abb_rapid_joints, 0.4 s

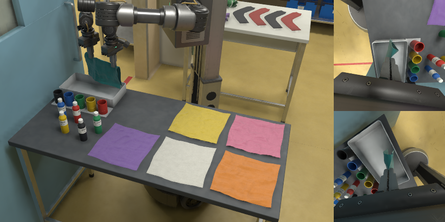R joints 101 12 -115 97 -66 8 46, 515 -105 217, -1 0 -100, -79 -62 1, 2. L joints 99 1 -108 110 -71 3 146, 414 21 217, 0 1 -100, 78 62 0, 2. Torso joints 865. Base. Camera 609 1637 1142, -23 -76 -61, -96 28 1
T_ROB_R: MoveAbsJ [101.2,11.8,-115.1,97.2,-66.3,8.5,46.5], vmax, fine, tool0;
T_ROB_R: g_MoveTo 1.9;
T_ROB_L: MoveAbsJ [98.7,1.4,-107.6,110.2,-71.0,2.5,146.2], vmax, fine, tool0;
T_ROB_L: g_MoveTo 2.0;
Set_torso [865.5];
Set_base [0.0,0.0,0.0];

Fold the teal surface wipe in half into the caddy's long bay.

T_ROB_R: MoveAbsJ [101.5,10.7,-119.9,88.5,-62.8,12.0,28.5], vmax, fine, tool0;
T_ROB_R: g_MoveTo 0.0;
T_ROB_L: MoveAbsJ [96.9,-3.2,-107.3,101.2,-71.6,3.5,153.0], vmax, fine, tool0;
T_ROB_L: g_MoveTo 0.0;
